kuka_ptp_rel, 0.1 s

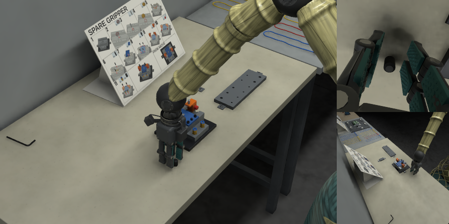R joints 133 -1 17 102 -22 -34 20, 736 -59 28, 0 0 -100, 19 -98 0, 34. Torso joints 613. Base. Camera -152 729 1164, 59 -51 -63, -66 -75 0

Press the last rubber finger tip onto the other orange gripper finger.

PTP_REL {A1 -0.10, A2 -0.02, A3 -0.02, A4 -0.06, A5 -0.01, A6 0.04, A7 -0.01}
